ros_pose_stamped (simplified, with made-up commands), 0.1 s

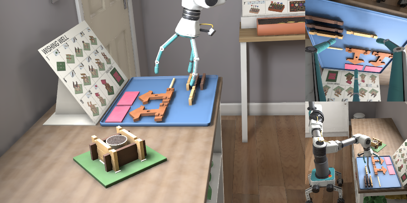R 523 -456 890, 25 4 -97, 35 93 13, 148, tips 0 -81 199, 70 40 200, -70 41 200. Base. Camera 315 948 1383, 20 -90 -38, -98 -18 -10
pose: {position: {x: 0.5225, y: -0.4560, z: 0.8905}, orientation: {x: 0.183, y: 0.975, z: 0.043, w: 0.119}}
gripper: {position: 0.1484}
thumb: {thumb_x: 0.0000, thumb_y: -0.0809, thumb_z: 0.1994}
index: {index_x: 0.0697, index_y: 0.0400, index_z: 0.1996}
middle: {middle_x: -0.0697, middle_y: 0.0406, middle_z: 0.1997}
base: {forward: 0.0000, left: 0.0000, turn_left: 0.000}

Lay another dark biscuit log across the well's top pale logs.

pose: {position: {x: 0.5039, y: -0.5240, z: 0.8869}, orientation: {x: 0.229, y: 0.965, z: 0.035, w: 0.123}}
gripper: {position: 0.1485}
thumb: {thumb_x: 0.0000, thumb_y: -0.0812, thumb_z: 0.1995}
index: {index_x: 0.0705, index_y: 0.0402, index_z: 0.1997}
middle: {middle_x: -0.0696, middle_y: 0.0407, middle_z: 0.1998}
base: {forward: 0.0000, left: -0.0001, turn_left: 0.000}
